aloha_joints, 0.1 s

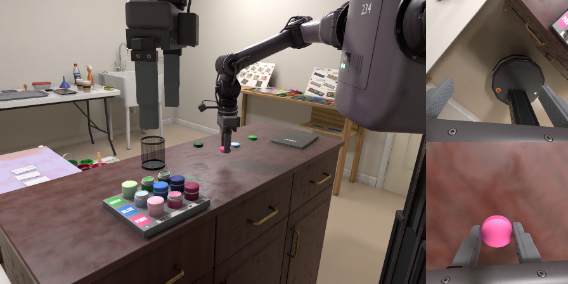R joints 90 79 -113 106 -68 -7 101, 385 -401 62, 0 0 -100, 25 -97 0, 39. L joints -31 139 44 110 -75 37 146, 451 244 342, 0 0 -100, 0 -100 0, 110. Torso joints 846. Base. Camera 355 631 429, 7 -95 -32, -100 -8 3
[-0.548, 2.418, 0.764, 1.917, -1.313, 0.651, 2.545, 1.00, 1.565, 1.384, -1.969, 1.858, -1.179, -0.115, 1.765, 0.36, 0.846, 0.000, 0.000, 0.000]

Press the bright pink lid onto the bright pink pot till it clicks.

[-0.533, 2.422, 0.760, 1.916, -1.316, 0.664, 2.542, 1.00, 1.641, 1.264, -2.026, 1.905, -1.191, -0.103, 1.929, 0.27, 0.842, 0.000, 0.000, 0.000]
